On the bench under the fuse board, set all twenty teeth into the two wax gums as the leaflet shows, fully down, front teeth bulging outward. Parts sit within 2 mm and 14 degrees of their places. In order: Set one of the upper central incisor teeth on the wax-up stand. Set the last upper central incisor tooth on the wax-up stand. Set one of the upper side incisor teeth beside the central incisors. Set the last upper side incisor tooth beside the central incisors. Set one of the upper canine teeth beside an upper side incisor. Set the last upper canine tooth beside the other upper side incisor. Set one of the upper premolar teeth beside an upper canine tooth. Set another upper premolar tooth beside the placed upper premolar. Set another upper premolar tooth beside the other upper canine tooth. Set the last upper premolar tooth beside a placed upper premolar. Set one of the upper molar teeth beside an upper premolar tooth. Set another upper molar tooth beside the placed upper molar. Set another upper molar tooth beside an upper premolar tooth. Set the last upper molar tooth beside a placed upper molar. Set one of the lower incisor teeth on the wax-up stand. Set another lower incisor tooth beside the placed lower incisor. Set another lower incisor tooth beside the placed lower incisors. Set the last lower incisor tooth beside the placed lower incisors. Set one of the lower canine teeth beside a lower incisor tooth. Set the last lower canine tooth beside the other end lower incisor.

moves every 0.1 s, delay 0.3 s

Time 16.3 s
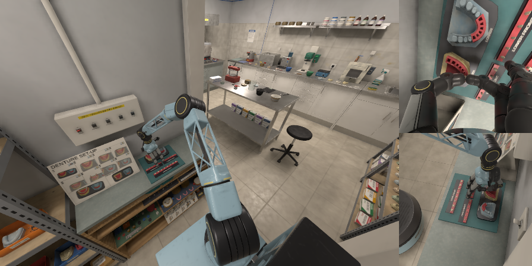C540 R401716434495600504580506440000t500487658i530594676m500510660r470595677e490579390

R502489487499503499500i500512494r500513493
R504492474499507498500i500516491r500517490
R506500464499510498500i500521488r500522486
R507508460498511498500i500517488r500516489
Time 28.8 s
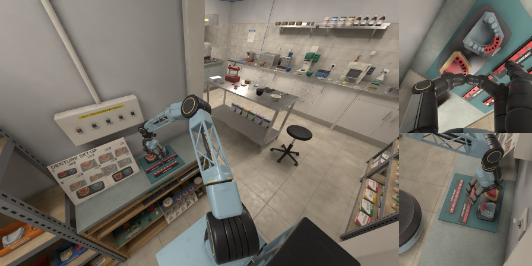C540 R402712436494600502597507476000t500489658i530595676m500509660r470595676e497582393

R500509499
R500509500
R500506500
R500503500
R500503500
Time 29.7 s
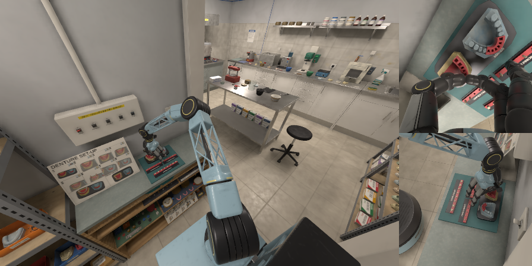C540 R402716436494600501597507476000t500489658i530595676m500509660r470595676e496585394

hold
Rt500504498m500494497
R500500500500501500500t500501500m500499500
Rt500499500m500501500
R500500500500501500500
Rt500498500m500501500
Rt500498500m500501500
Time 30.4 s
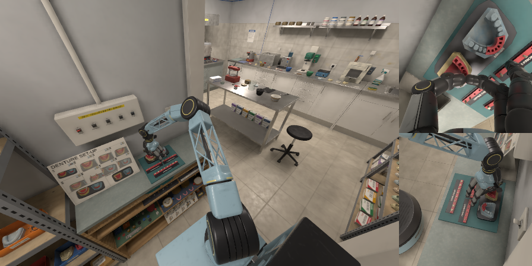C540 R402716436494600502597507475000t500488658i530595676m500509660r470595676e496585394

R500495500t500494500i500502499m500506500r500502499
R500489498500501499500t500497500i500510495m500503500r500510495e498490495
R499488488500506499500t500499500i500516491m500502500r500516491
R498492476499513499500i500517490r500517490
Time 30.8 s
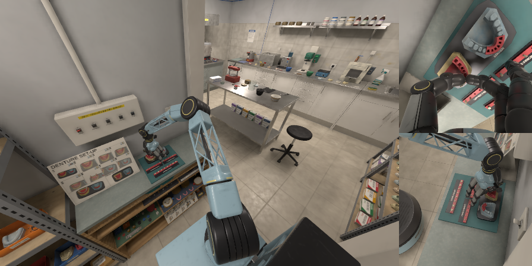C540 R402715436494600502596506475002t500486658i530595676m500511660r470595676e496584394

R497496468499518498500i500516489r500516489
R497500463499521498500i500514490r500514490
R496506461499521498500i500510492r500510492
R497511463499521498500i500506495r500506495
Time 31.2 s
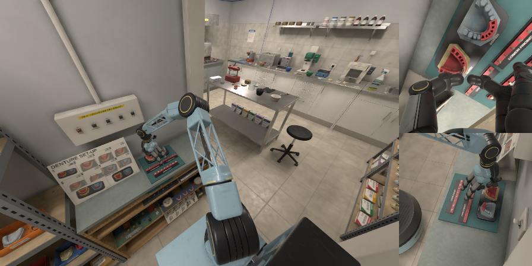C540 R402712428496600502591505458006t500484658i530613666m500513660r470613666e492577389

R497515471499521498500i500503497r500502498
R498516481498519498500i500502498r500504496
R499514490498514499500
R500510497499509499500
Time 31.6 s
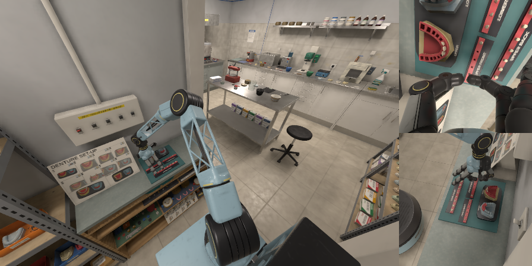C540 R400716413499600502573502432006t500485658i530623658m500513660r470621660e484571384

R500504499r500505496
hold
Rr500503497
hold
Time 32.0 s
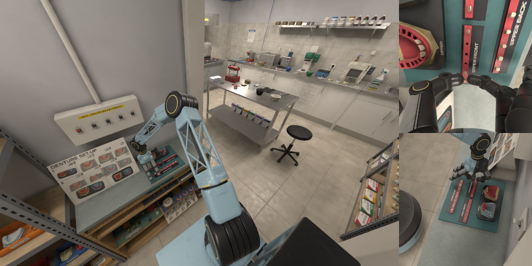C540 R400720410500600500562500421006t500485658i530624657m500513660r470622659e481573383

hold
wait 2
R500506500
R500512500
R500511500
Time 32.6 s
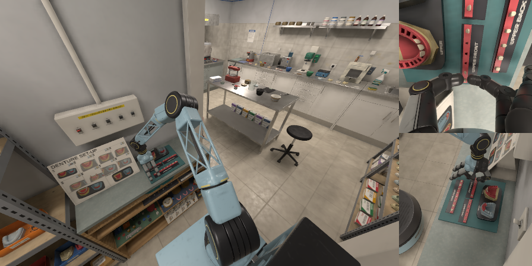C540 R400720410500600500562500422006t500485658i530624657m500513660r470625657e481573383

R501507501
hold
R500501500t500502500m500499500
R500500500500499500500t500505500m500495500
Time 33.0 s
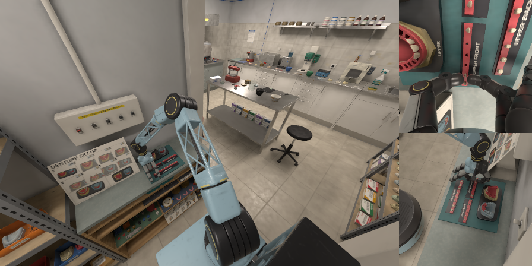C540 R400724410500600500562500422006t500485658i530624657m500513660r470625656e480575384

hold
R500500500500499500500t500504500m500495500
R500500500t500500499m500499499r500499501
Rt500502497i500496504m500495496r500495504
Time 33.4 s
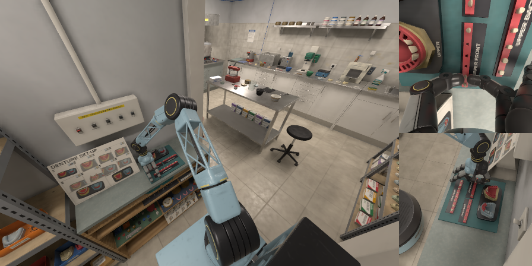C540 R400724410500600500563500422000t500487658i530624657m500511660r470625656e480575384

Rt500505496i500493506m500491494r500493506
Rt500506496m500490494r500493506
Ri500492506r500492506
Rt500506497i500492506r500492506
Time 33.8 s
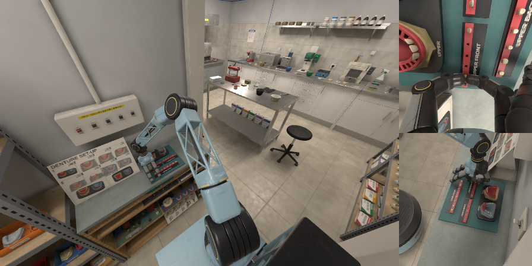C540 R400724410500600500563500423000t500488657i530623658m500509659r470622659e480576384

Ri500492506r500492506
Ri500492505r500492505
R500496500i500492505m500490495r500492505
R500493500i500492505r500492505
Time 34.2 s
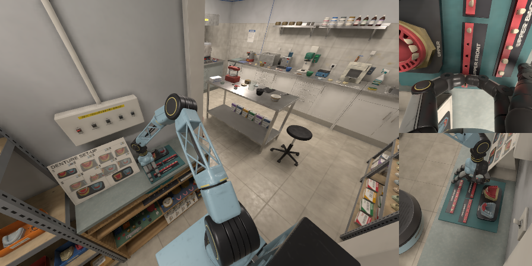C540 R400724410500600500563500423000t500488657i530613666m500509659r470613666e480576384

R500489500i500492505r500492505e501491495
R500486501500501500500t500507496i500493504r500492504
R501482504500507500500
R502480511500514500500
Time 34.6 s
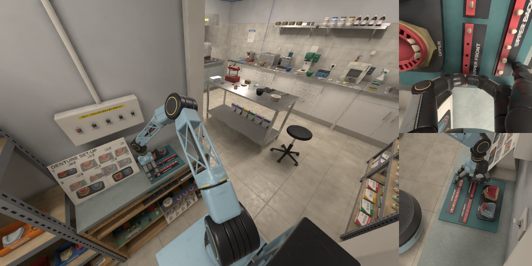C540 R400722410500600500563500423000t500488657i530605672m500508659r470604672e480573383

R502480520500519500500i500498501r500497501
R501484528500522500500
R497489534500523500500
R493495534500523500500
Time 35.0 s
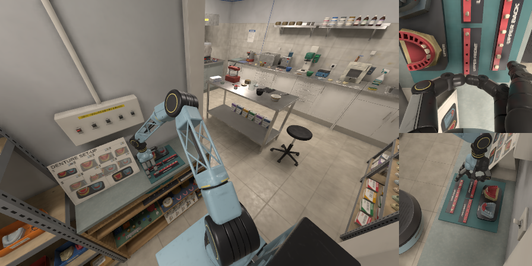C540 R400714413500600500552500414000t500489657i530599675m500509659r470597675e482569381

R491500527500521500500e493515506
R492503518500518500500e497515507
R494502511501513500500e498510505
R496502506501508500500
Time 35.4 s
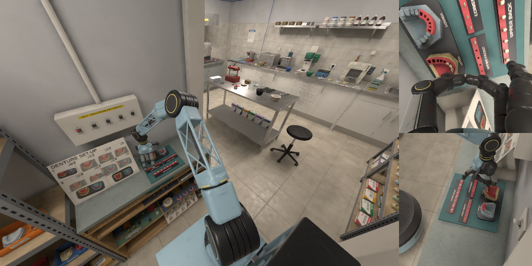C540 R399711427500600500520499402000t500489657i530598675m500509659r470595676e480573383

hold
R500500501
hold
hold
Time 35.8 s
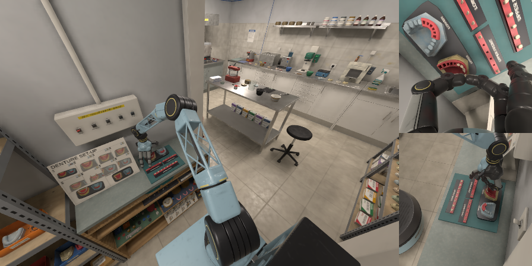C540 R396712431500600500503500400000t500489657i530598675m500509659r470595676e479577385

hold
hold
hold
R500504500
R500508500
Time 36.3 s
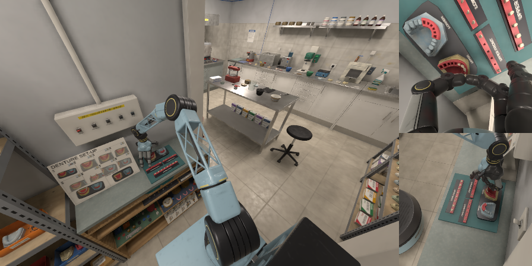C540 R396712432500600500503500400000t500489657i530598675m500509659r470595676e479577385

R500509500
R500506500
R500504500
R500503500
hold
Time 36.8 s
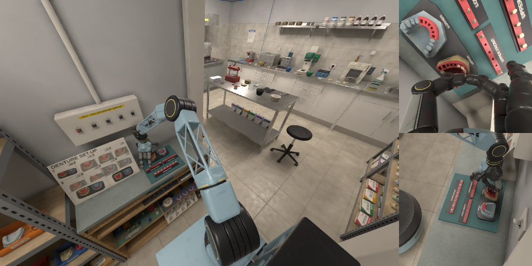C540 R396715432500600500503500400000t500489657i530598675m500509659r470595676e478578385

hold
hold
R500500500
hold
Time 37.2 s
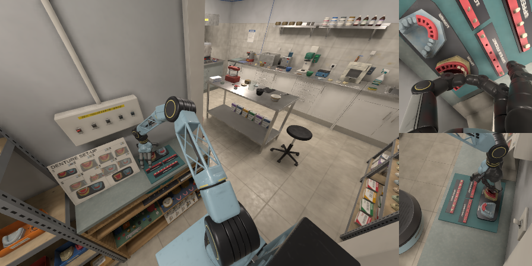C540 R396716432500600500503500400000t500489657i530598675m500509659r470595676e478579385

hold
R500500500500499500500t500505497m500492496
Rt500502499m500497499
R500500500500499500500t500499500m500501500
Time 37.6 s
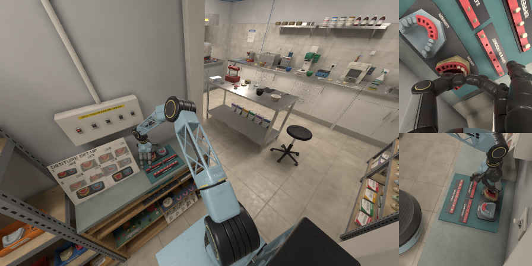C540 R396716432500600500503500400000t500489657i530598675m500509659r470595676e478579386

hold
Rt500499500m500501500
R500499500t500498500m500501500
R500494500t500496500m500503500
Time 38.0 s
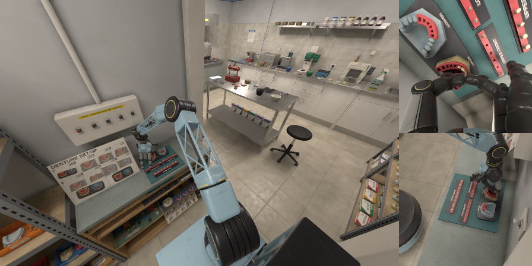C540 R396716432500600500504500400000t500488658i530598675m500510660r470595676e478579386

R503489499500498500500t500498500i500502499m500502500r500502499
R514488495500491500500i500510494m500502500r500511494
R527492491500484500500i500515491r500519489
R538500487500478500500i500516490r500520488
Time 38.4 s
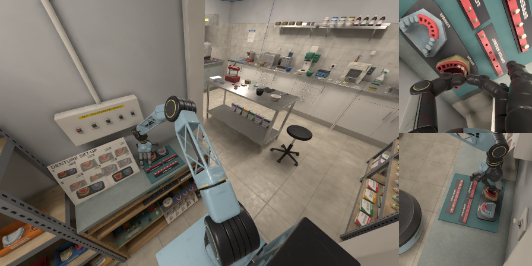C540 R397713432500600500506500400004t500485658i530598675m500512660r470595676e479578385

R543507485499474500500i500515489r500518488
R536515488499473500500i500511491r500511492
R524518492499475500500i500508493r500507494
R512517495499481500500r500504497
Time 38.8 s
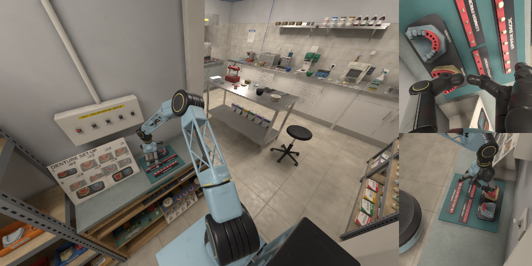C540 R411713426500600500536500407004t500485658i530616665m500513660r470617663e491571386

R504512498500488500500i500503498
R502506500
Ri500501499
hold
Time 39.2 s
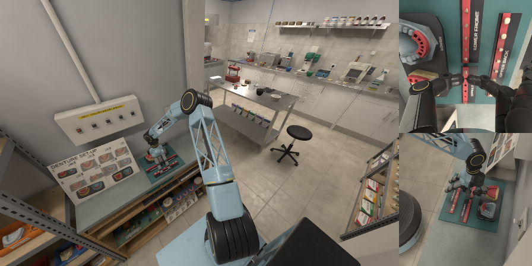C540 R418720424500600500561500421004t500485658i530624658m500513660r470624657e498574389

hold
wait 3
R500506500
R500512500
R499512500
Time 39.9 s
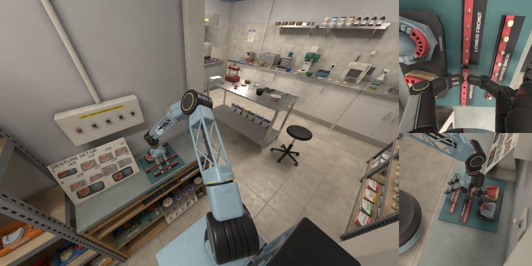C540 R418720424500600500562500421004t500485658i530625657m500513660r470624657e497574390

R500506500
R500502500
R500501500t500501500m500498500
R500501500500499500500t500505500m500495500
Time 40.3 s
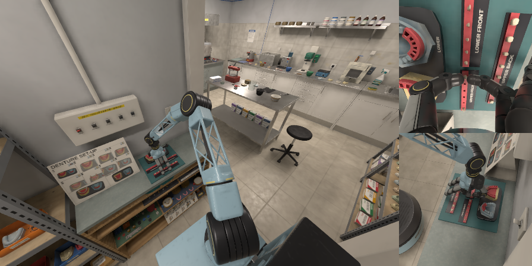C540 R418724424500600500562500421004t500485658i530625657m500513660r470624657e496577391

R500500500500498500500
Rt500499500m500500501
Rt500501498i500498502m500496497r500498501
Rt500504497i500493506m500492495r500495504
